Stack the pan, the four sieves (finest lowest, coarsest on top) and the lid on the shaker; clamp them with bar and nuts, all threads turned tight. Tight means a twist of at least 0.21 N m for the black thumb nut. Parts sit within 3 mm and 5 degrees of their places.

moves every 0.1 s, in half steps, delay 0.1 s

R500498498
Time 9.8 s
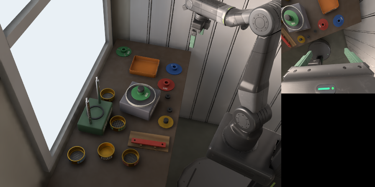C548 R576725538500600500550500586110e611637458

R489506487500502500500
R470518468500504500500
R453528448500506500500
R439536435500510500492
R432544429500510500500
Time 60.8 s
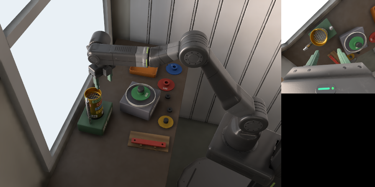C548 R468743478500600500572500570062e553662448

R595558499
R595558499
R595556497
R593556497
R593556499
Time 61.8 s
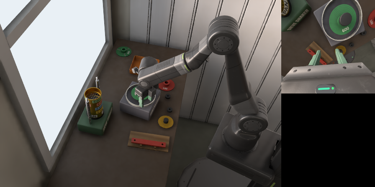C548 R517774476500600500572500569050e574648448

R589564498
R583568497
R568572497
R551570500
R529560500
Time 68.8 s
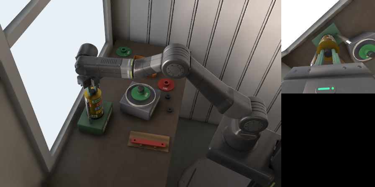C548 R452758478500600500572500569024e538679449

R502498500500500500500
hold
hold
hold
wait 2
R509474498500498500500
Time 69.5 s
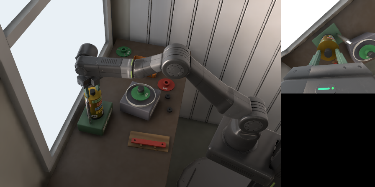C548 R452758478500600500572500570049e538679449

R518456494500496500500
R544462479500490500500
R568488464500484500500
R587512454500480500500
R593530452500478500500
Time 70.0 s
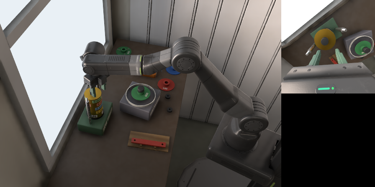C548 R464753471500600500563500577049e549666445

R595540452500478500500
R593544452500478500500
R594544450500478500500
R594544450498478500500
R595544452498478500500
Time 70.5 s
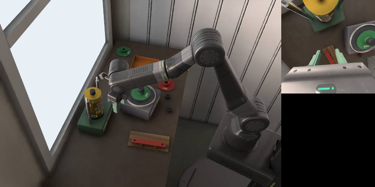C548 R489765458499600500546500589049e563654439

R593546452500478498500
R591550451500476498500
R589554453500476500500
R581566459500478500500
R568576464500478500500
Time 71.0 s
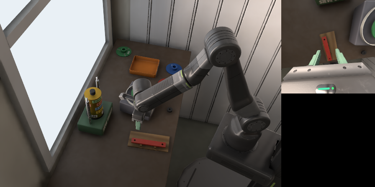C548 R512779445499600500527500596049e570649433

R547586474498482500500
R530586486498486500500
R515570495500492500500
R504548499
R502524500
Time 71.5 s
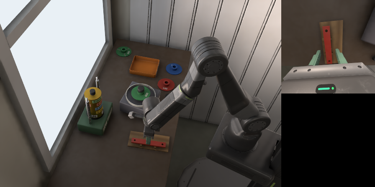C548 R519798441500600500516500599049e560656430

hold
hold
hold
R502514500
R502532500
R502536500
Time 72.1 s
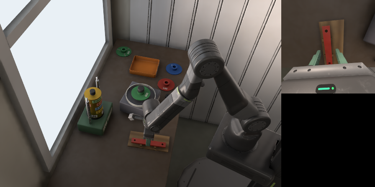C548 R519802441500600500516500599049e555660429

R502528500
R502516500
R502504500
hold
hold
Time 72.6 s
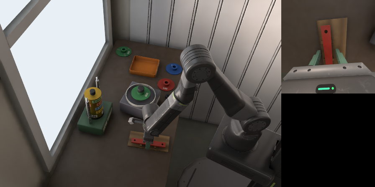C548 R519807441500600500516500599049e552663429

R502498500500500500462
hold
hold
hold
hold
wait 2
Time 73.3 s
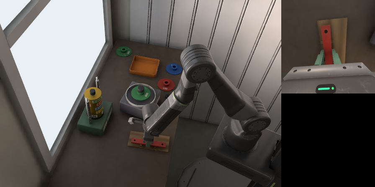C548 R519807441500600500516500599025e552663429

hold
R495474505500492500500
R486448509500484500500
R471430518500476500500
R460428524500468500500
R451432528500464500500
R446434531500464500500
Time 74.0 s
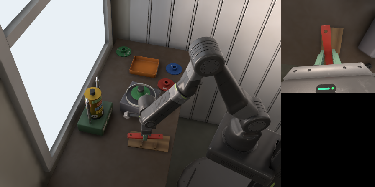C548 R511793445500600500496500600025e560656433

R445438532500464500500
R445438532500464500500
R443440532500462500500
R443438532500462502500
R443440532500464502500
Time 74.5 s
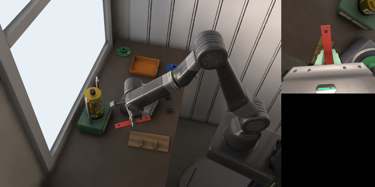C548 R498778453500600500466500594025e562655437

R443438532500464500500
R443440532502464500500
R443438532502464500500
R445438532500464500500
R443440532500464500500
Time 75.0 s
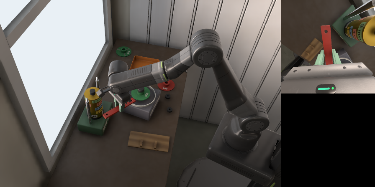C548 R480761462500600500434500575025e558658442

R443440532500464502500
R443438532500464502500
R445438532500462500500
R443442532500462500500
R441450534500464502500
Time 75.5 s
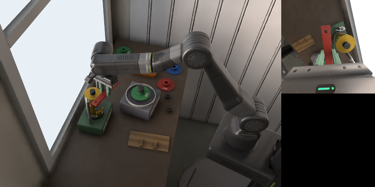C548 R465745471500600500412500548025e550665446

R441460534500468502500
R452486528500474500500
R467514519500480500500
R483530510500488502500
R495532505
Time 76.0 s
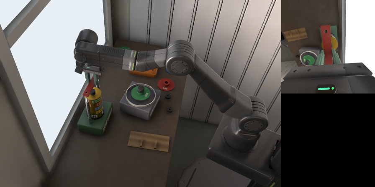C548 R452742478500600500403501525025e540677449

R501520502
hold
hold
hold
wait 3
R502506499
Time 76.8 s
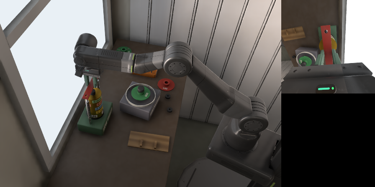C548 R452745478500600500403500524025e540677449

R502512499
R504516501
R504516501
R504518501
R502516500
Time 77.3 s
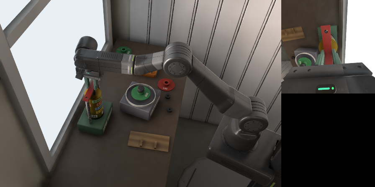C548 R452750478500600500403500524025e539678449

R502516500
R502516500500498500500
R504510501
hold
hold
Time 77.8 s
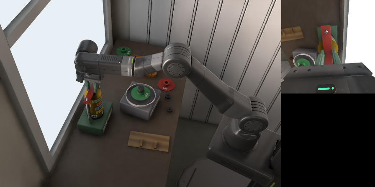C548 R452753478500600500403500523025e539678449

hold
R502500500500500500525
hold
hold
hold
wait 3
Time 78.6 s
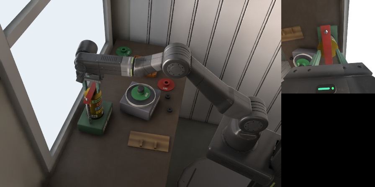C548 R452754478500600500403500523050e539679449

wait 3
R506472499500504500500
R515448499500506500500
R533446497500512500500
R557464495500518500503
R581490496500522500500
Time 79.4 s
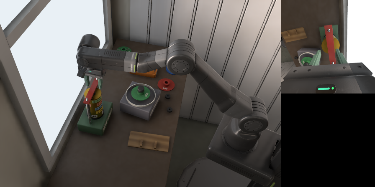C548 R458745477500600500405500532050e545671449

R597512498500526500500
R603528505500528500500
R602536511500528500503
R601540517500528500500
R598542521500528500500
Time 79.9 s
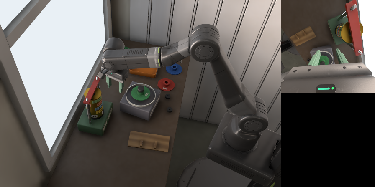C548 R484752479499600500416500554053e563655448

R597542525500528498500
R597544525500528498500
R597544525500528500500
R597544525500526500500
R595544524500526500500
